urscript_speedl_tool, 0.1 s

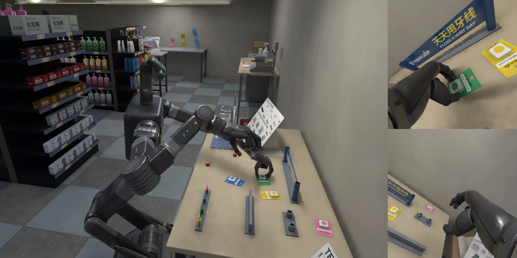R 211 476 895, 42 90 -4, 90 -43 -11, 53, tips 15 13 125, 24 81 126, 7 81 125, -10 40 66, -21 39 59. L 385 807 1226, 0 100 1, -100 0 -1, 35, tips 15 -21 124, 24 -71 126, 7 -71 125, -10 -40 62, -21 -39 57. Base. Camera 827, 0 40 92, 100 -1 0

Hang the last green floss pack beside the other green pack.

speedl(in_tool([0.000, 0.000, 0.000, 0.00, 0.00, 0.00]), a=5) # right
rq_move(114) # right
set_thumb([0.000, 0.000, 0.000]) # right
set_index([0.000, 0.000, 0.000]) # right
set_middle([0.000, 0.000, 0.000]) # right
set_ring([0.000, 0.000, 0.000]) # right
set_little([0.000, 0.000, 0.000]) # right
speedl(in_tool([0.000, 0.000, 0.000, 0.00, 0.00, 0.00]), a=5) # left
rq_move(201) # left
set_thumb([0.000, 0.000, 0.000]) # left
set_index([0.000, 0.000, 0.000]) # left
set_middle([0.000, 0.000, 0.000]) # left
set_ring([0.000, 0.001, -0.014]) # left
set_little([0.000, 0.000, 0.000]) # left
set_base([0.000, 0.000, 0.00])
